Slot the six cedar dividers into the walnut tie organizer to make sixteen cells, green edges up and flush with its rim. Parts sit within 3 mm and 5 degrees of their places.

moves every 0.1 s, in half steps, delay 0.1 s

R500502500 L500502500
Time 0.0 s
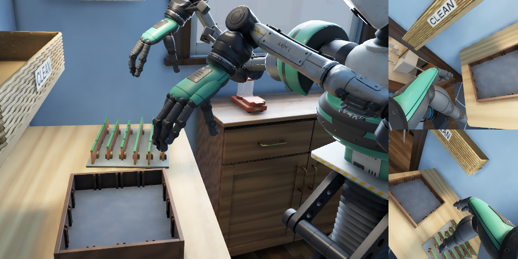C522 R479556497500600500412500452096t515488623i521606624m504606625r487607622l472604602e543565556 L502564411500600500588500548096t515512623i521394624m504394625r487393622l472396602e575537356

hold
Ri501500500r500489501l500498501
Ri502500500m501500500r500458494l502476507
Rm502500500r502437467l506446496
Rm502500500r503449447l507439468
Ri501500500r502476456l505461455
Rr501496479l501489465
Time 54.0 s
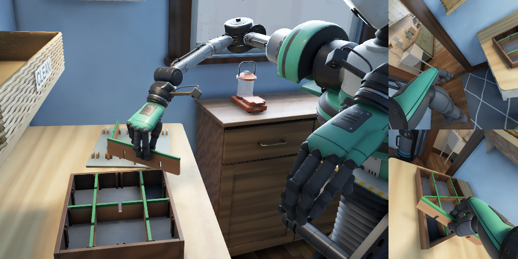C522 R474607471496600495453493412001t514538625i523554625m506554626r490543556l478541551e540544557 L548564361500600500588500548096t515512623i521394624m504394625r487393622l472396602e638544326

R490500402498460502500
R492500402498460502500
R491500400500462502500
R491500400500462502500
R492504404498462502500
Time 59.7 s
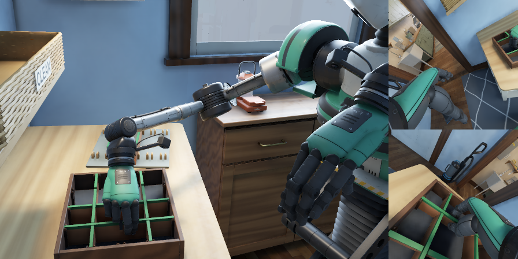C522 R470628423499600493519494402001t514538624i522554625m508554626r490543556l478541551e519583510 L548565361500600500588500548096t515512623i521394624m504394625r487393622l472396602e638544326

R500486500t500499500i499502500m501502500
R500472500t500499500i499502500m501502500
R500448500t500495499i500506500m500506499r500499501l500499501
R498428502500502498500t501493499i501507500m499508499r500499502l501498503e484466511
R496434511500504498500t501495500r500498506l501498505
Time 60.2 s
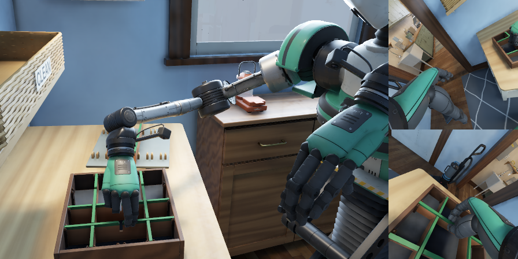C522 R470620423499600493519493402010t514534624i522559625m509559625r490542556l478541551e518581511 L548565361500600500588500548096t515512623i521394624m504394625r487393622l472396602e638544326

R495458524500508500500t501498500i501503500m499503500r500499504
R491484543500518500500m498500500r500497504
R484496561500526500500i501500500r500498503l500500502
R477502578500532498500r500499503
R476502589500536498500l500500502
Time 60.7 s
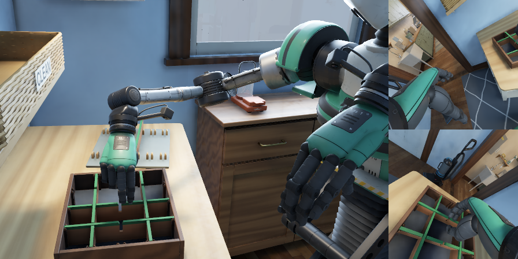C522 R468612433498600493505493400018t515530624i523563625m507563625r490539563l478539557e519577520 L548565361500600500588500548096t515512623i521394624m504394625r487393622l472396602e638544326

R474504593500538498500r500500502
R474502593500538500500r500500502l501500502
R474502593500538500500r500501501
R476502593502538498500r500501501
R476504593502538498500
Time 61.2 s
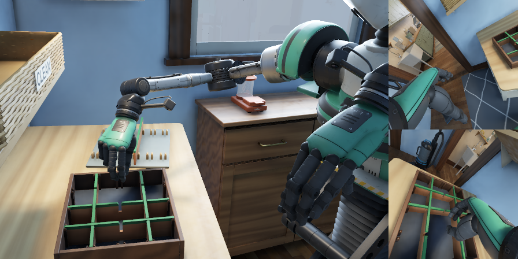C522 R461612454497600493474493404018t515530624i524563625m507563625r490539566l479539559e527570539 L548565361500600500588500548096t515512623i521394624m504394625r487393622l472396602e638544326

R474504591500538500500
R472504594500538500500
R474502593500538498500
R474502593502538498500
R474504593502538500500
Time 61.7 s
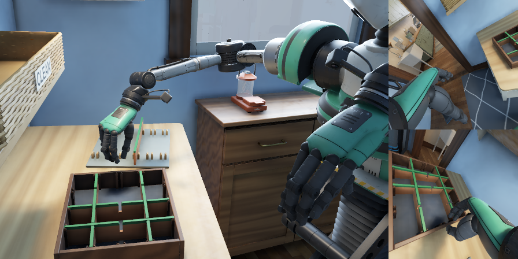C522 R454612481496600495440493420018t515530624i524563625m507563625r490540566l479539559e535557552 L548565361500600500588500548096t515512623i521394624m504394625r487393622l472396602e638544326

R474504593500538500500
R474502593500538500500
R472502594502540498500
R472504594502540498500
R474504593500538500500
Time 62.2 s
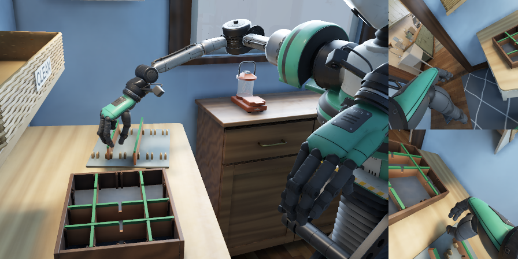C522 R447612505495600497417494445018t515530624i524563625m507563625r490540566l479539559e540542557 L549565361500600500588500548096t515512623i521394624m504394625r487393622l472396602e638544326

R474504593500538500500e513472505
R472504594502538500500
R472506594502538500500
R474512591502538500500
R477518585500536500500
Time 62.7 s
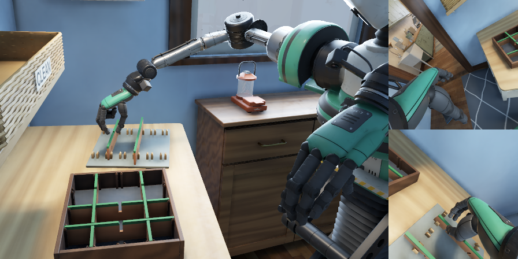C522 R441612529495600498403494476018t515530624i524563625m507563625r490540566l479539559e542537558 L548565361500600500588500548096t515512623i521394624m504394625r487393622l472396602e638544326

R480522570500530500500
R484520552502522500500
R490514533502512500500
R495508515502506500500
hold
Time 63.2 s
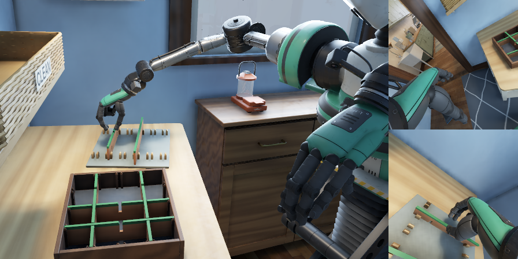C522 R437616544495600499400495496018t515530624i524563625m507563625r490540566l479539559e541540558 L548565361500600500588500548096t515512623i521394624m504394625r487393622l472396602e638544326

hold
R500502500
hold
R500504500
R502514498
R502526498
R502538498
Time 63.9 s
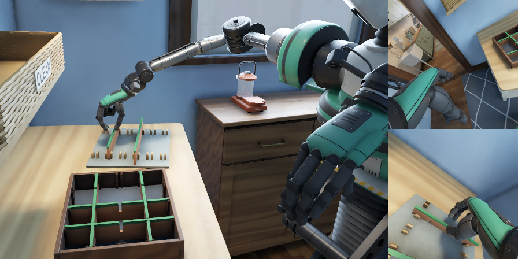C522 R437617544495600500400495496018t515530624i524563625m507563625r490540566l479539559e541541558 L548565361500600500588500548096t515512623i521394624m504394625r487393622l472396602e638544326

R500540498
R500536500
R500530498498500502500t500502500i500498500m500497500
R500522500t500504500i500496500m500495500
R500514500
